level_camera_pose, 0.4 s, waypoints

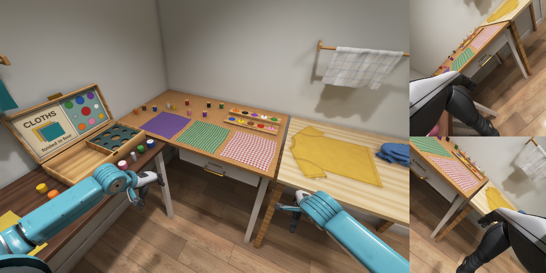R 312 593 335, 0 100 0, 47 0 88, 96, tips 15 -12 123, 21 106 124, 4 106 125. L -201 592 413, 0 100 0, -47 0 -88, 96, tips 15 12 123, 21 -106 124, 4 -106 125. Base. Head 28 37. Camera 1455, 0 61 80, 100 0 0
R578648334500600500547500588096t500500500i500500500m500500500 L450648353500600500453500412096t500500500i500500500m500500500 B500500500 E500500

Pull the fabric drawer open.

L450672353
